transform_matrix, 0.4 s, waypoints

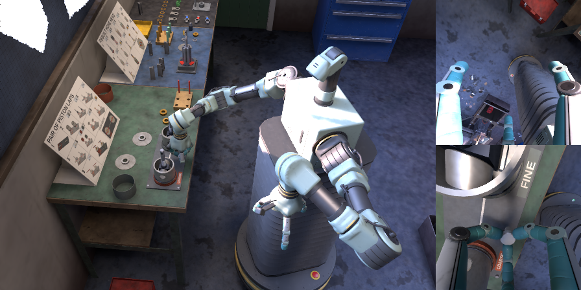R 505 -249 36, 1 -5 -100, -83 56 -4, 20, tips 0 -19 132, 16 8 132, -16 8 132. L 305 368 385, 0 0 -100, 72 -70 0, 142, tips 0 82 147, 71 -41 147, -71 -41 147. Base. Camera 660 926 1390, -18 -65 -73, -97 25 2
right matrix: -0.557 -0.830 0.014 0.505 -0.830 0.556 -0.051 -0.249 0.035 -0.040 -0.999 0.036; gripper: 0.020; thumb: 0.000 -0.019 0.132; index: 0.016 0.008 0.132; middle: -0.016 0.008 0.132
left matrix: 0.698 0.716 0.000 0.305 0.716 -0.698 0.000 0.368 0.000 0.000 -1.000 0.385; gripper: 0.142; thumb: 0.000 0.082 0.147; index: 0.071 -0.041 0.147; middle: -0.071 -0.041 0.147
base: 0.000 0.000 0.000

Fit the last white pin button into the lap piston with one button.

right matrix: -0.558 -0.829 0.023 0.506 -0.830 0.557 -0.035 -0.250 0.016 -0.038 -0.999 0.029; gripper: 0.005; thumb: 0.000 -0.015 0.131; index: 0.009 0.004 0.128; middle: -0.010 0.004 0.128
left matrix: 0.698 0.716 0.000 0.304 0.716 -0.698 0.001 0.368 0.001 -0.001 -1.000 0.385
